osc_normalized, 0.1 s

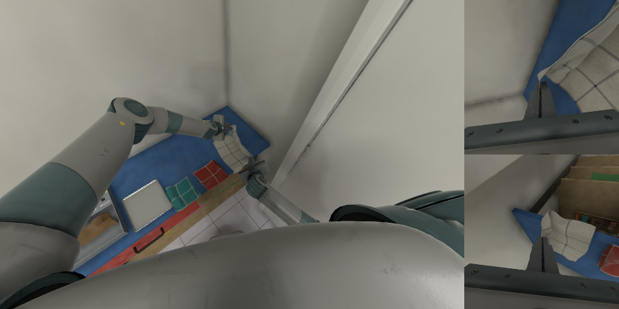R 525 -204 859, 79 -18 -58, -10 91 -41, 2. L 764 -136 874, 59 -49 -65, -65 19 -73, 2. Base. Head -12 58. Camera 123 -16 1607, 51 -11 -85, -21 -98 0

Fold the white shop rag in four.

[-0.002, 0.002, -0.007, 0.000, 0.000, 0.000, 1.00, 0.005, -0.003, -0.010, 0.000, 0.000, 0.000, 1.00, 0.000, 0.000, 0.000, 0.000, 0.000]
